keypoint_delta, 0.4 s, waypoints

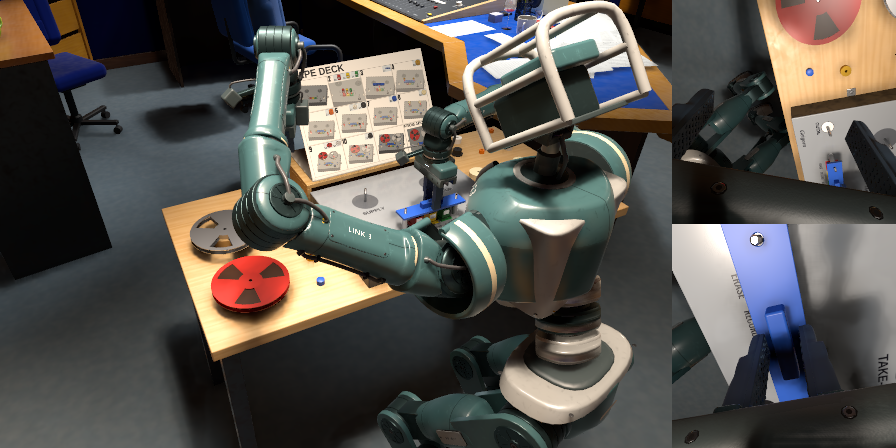R 222 710 1068, 1 100 0, -43 0 91, 26. L -99 465 838, 0 100 0, 0 0 100, 110. Base. Camera 838, -1 59 81, 100 2 0

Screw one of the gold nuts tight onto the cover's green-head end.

R505479505498500498499500499 L496519519501501462501501538 B500500500
